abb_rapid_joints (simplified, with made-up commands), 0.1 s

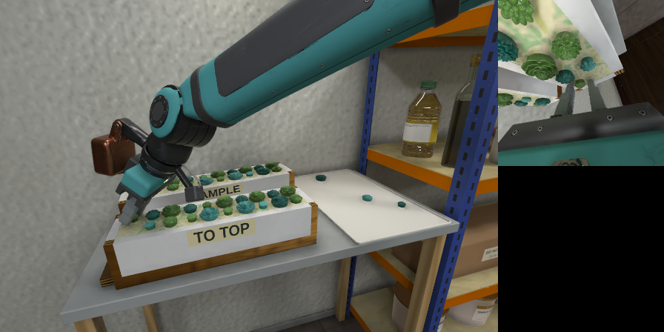R joints -45 16 97 22 33 -35, 636 644 109, 25 55 -80, -91 42 0, 26. Camera 184 507 334, 92 -20 -33, -23 -97 -5
MoveAbsJ [-45.1,16.3,96.9,22.1,33.2,-34.8], v10, fine, tool0;
g_MoveTo 25.7;

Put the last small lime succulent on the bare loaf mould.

MoveAbsJ [-45.2,16.2,96.7,22.0,33.4,-34.6], v10, fine, tool0;
g_MoveTo 32.7;
